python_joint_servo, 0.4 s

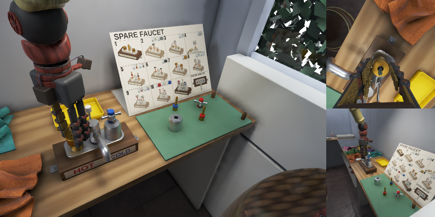R joints -43 24 38 87 0 30 -104, 440 385 968, 0 0 -100, 55 84 0, 39. Torso joints 380. Camera 57 256 1350, 76 -20 -62, -19 -98 9
arm.servo_j([-0.754, 0.425, 0.656, 1.526, -0.002, 0.527, -1.809])
arm.gripper.move(0.039)
torso.move(0.380)

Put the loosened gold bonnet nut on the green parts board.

arm.servo_j([-0.754, 0.415, 0.659, 1.534, -0.006, 0.519, -1.804])
arm.gripper.move(0.030)
